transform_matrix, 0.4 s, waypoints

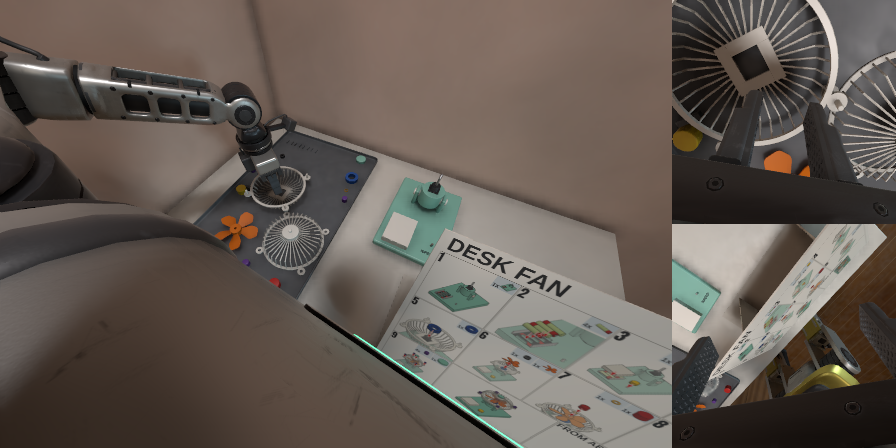R 325 -270 456, 0 0 -100, -58 -82 0, 110. L 355 385 80, 6 -3 -100, -51 -86 0, 33. Base. Head 32 57. Camera 99 37 511, 46 29 -84, 53 -85 0
right matrix: 0.815 -0.579 0.002 0.325 -0.579 -0.815 0.002 -0.270 0.001 -0.002 -1.000 0.456; gripper: 0.110
left matrix: 0.860 -0.508 0.055 0.355 -0.507 -0.862 -0.032 0.385 0.064 -0.001 -0.998 0.080; gripper: 0.033
base: 0.000 0.000 0.000
head: 0.560 0.997

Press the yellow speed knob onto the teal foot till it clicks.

right matrix: 0.815 -0.579 0.002 0.325 -0.579 -0.815 0.001 -0.270 0.001 -0.002 -1.000 0.456
left matrix: 0.986 -0.168 0.003 0.326 -0.168 -0.986 0.001 0.505 0.003 -0.001 -1.000 0.063
